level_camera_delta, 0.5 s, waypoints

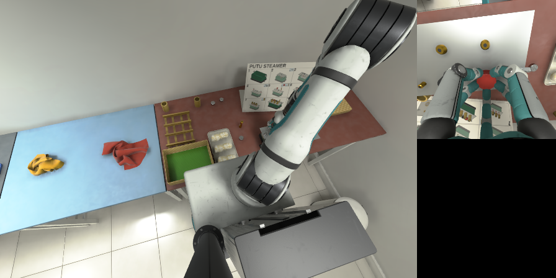R 377 808 449, -1 100 0, -70 -1 71, 32, tips 0 -24 146, 23 -8 146, 14 19 146, -14 19 146, -23 -7 146. Base. Camera 936, 0 90 43, 100 0 0

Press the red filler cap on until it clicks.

R500501500500500500507t500495500i504499500m503504500r497504500l495499500 B500501500
